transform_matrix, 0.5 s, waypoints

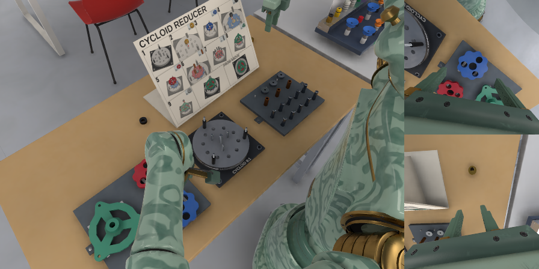R 469 -517 124, -1 0 -100, -18 -98 1, 40. L 460 214 114, 1 0 -100, -6 100 0, 110. Base. Camera 284 407 754, 26 -49 -83, -90 -44 -2
right matrix: 0.983 -0.183 -0.014 0.469 -0.183 -0.983 -0.005 -0.517 -0.013 0.007 -1.000 0.124; gripper: 0.040
left matrix: -0.998 -0.056 0.009 0.460 -0.056 0.998 -0.003 0.214 -0.008 -0.004 -1.000 0.114; gripper: 0.110
base: 0.000 0.000 0.000

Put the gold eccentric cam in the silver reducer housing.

right matrix: 0.970 -0.242 -0.004 0.542 -0.242 -0.970 -0.006 -0.556 -0.002 0.007 -1.000 0.057
left matrix: -0.998 -0.056 0.007 0.460 -0.056 0.998 -0.004 0.214 -0.007 -0.004 -1.000 0.114
